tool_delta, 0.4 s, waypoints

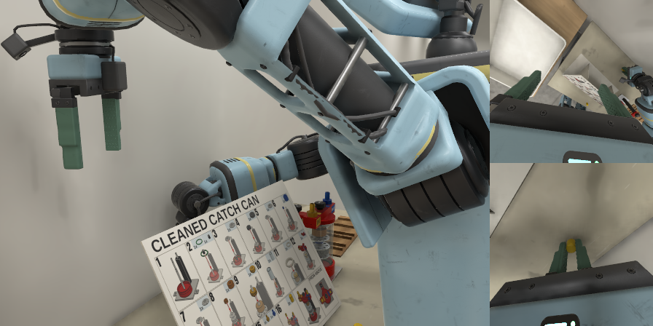R -126 493 932, 0 100 0, -91 0 -41, 17. L -200 104 569, 0 100 0, 10 0 99, 110. Base. Camera 515, 0 21 98, 100 2 0

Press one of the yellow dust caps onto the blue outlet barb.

R508479443500501499493 L500500500 B500500500
